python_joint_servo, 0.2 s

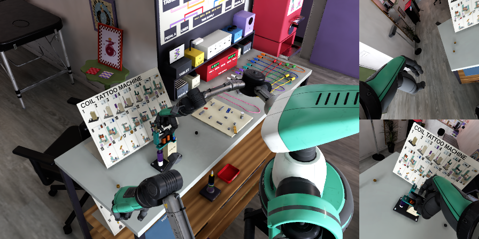R joints 86 65 -69 123 57 -84 86, 508 -209 1070, 13 23 -97, 90 -44 2, 1, tips 17 35 106, 19 57 107, 6 44 66, -10 42 58, -21 41 53. L joints 84 62 -41 113 78 -98 32, 470 254 1197, 0 0 -100, -98 18 0, 21, tips 15 -29 124, 24 -65 125, 6 -65 126, -10 -40 66, -21 -40 59. Torso joints 275. Base. Camera 246 713 1950, 16 -75 -65, -98 -21 0
right.servo_j([1.502, 1.132, -1.212, 2.140, 0.996, -1.466, 1.508])
right.gripper.move(0.001)
right.move_thumb(0.017, 0.035, 0.106)
right.move_index(0.019, 0.057, 0.107)
right.move_middle(0.006, 0.044, 0.066)
right.move_ring(-0.010, 0.042, 0.058)
right.move_little(-0.021, 0.041, 0.053)
left.servo_j([1.467, 1.090, -0.714, 1.968, 1.360, -1.710, 0.562])
left.gripper.move(0.021)
left.move_thumb(0.015, -0.029, 0.124)
left.move_index(0.024, -0.065, 0.125)
left.move_middle(0.006, -0.065, 0.126)
left.move_ring(-0.010, -0.040, 0.066)
left.move_little(-0.021, -0.040, 0.059)
torso.move(0.275)
base.move(0.000, 0.000, 0.000)

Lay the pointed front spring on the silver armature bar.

right.servo_j([1.499, 1.132, -1.213, 2.140, 0.994, -1.464, 1.509])
right.gripper.move(0.000)
right.move_thumb(0.017, 0.038, 0.105)
right.move_index(0.020, 0.053, 0.105)
left.gripper.move(0.022)
